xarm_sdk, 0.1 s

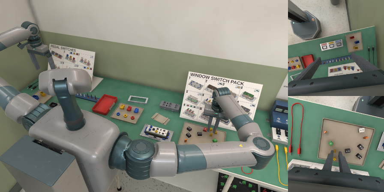R 582 -435 62, -1 1 -100, -12 99 1, 21. L 436 587 301, 0 0 -100, 0 100 0, 128. Base. Camera -295 -442 992, 69 34 -64, 42 -91 -3
right.set_servo_cartesian([582.3, -434.9, 62.5, 179.4, -0.3, -173.4])
right.set_gripper_position(138)
left.set_servo_cartesian([436.1, 586.7, 301.1, -179.9, -0.1, 180.0])
left.set_gripper_position(850)
base.move(0.0, 0.0, 0.0)

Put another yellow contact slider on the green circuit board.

right.set_servo_cartesian([586.4, -440.5, 57.3, 179.9, 0.0, -173.4])
left.set_servo_cartesian([435.9, 587.2, 300.8, -180.0, 0.0, 180.0])
